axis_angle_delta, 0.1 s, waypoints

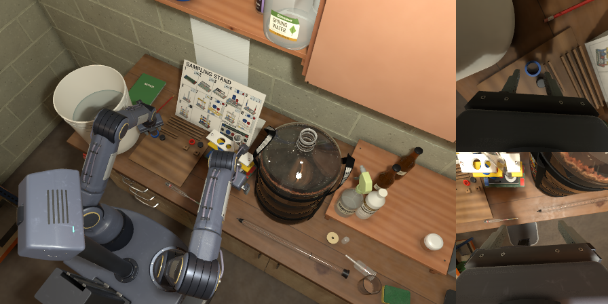R 392 -215 362, 17 -1 -98, -6 -100 0, 109. L 536 309 71, 13 19 -97, 82 -57 0, 51. Base. Camera 8 -456 1448, 39 25 -89, 51 -86 -2

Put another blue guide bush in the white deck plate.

right position: 0.0 0.0 0.0; rotation: 0.60 0.45 0.66 0.6
left position: 0.6 0.6 -3.4; rotation: -0.13 0.99 -0.03 0.1
base: 0.0 0.0 -0.1
